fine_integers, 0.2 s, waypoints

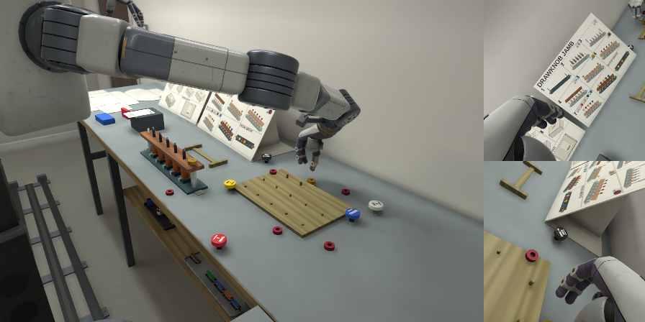R 618 -375 70, -1 0 -100, 43 91 0, 36, tips 15 21 124, 24 72 125, 6 72 126, -10 40 66, -21 39 59. L 511 377 432, 0 0 -100, -77 64 0, 96, tips 15 12 123, 21 -106 124, 4 -106 125, -13 -107 122, -28 -104 102. Base. Camera -201 -862 509, 67 61 -42, 68 -74 -1
61773,-37517,7040,-6829,-30600,-27,3602,1480,2118,12409,2357,7192,12507,604,7249,12571,-969,3980,6636,-2139,3887,5932,51105,37713,43194,-13276,28469,44,9600,1508,1201,12308,2107,-10567,12423,400,-10621,12529,-1251,-10687,12155,-2813,-10439,10221,0,0,0

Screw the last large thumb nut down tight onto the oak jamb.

62506,-38762,4640,-6039,-30838,54,3629,1501,2088,12412,2353,7188,12509,606,7234,12566,-971,3984,6650,-2119,3887,5934,51080,37700,43214,-13274,28472,34,9600,1508,1197,12309,2107,-10567,12423,400,-10621,12529,-1251,-10687,12155,-2813,-10439,10221,1,0,0
